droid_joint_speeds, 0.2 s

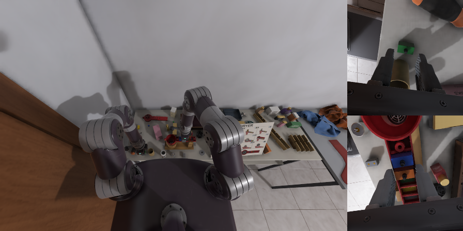R joints -20 46 36 94 -4 3 114, 369 -75 894, 0 0 -100, 100 0 0, 36. L joints 10 40 75 72 2 -6 -97, 293 232 819, 0 0 -100, 100 8 0, 38. Torso joints 868. Base. Head 0 56. Camera 14 1 1732, 56 0 -83, 0 -100 0

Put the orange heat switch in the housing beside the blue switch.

[0.00, -0.10, -0.01, 0.08, 0.02, 0.03, -0.02, 0.52, -0.01, 0.44, -0.05, -0.34, -0.01, -0.05, 0.02, 0.59, 0.000, 0.000, 0.000, 0.00, 0.00, 0.00]
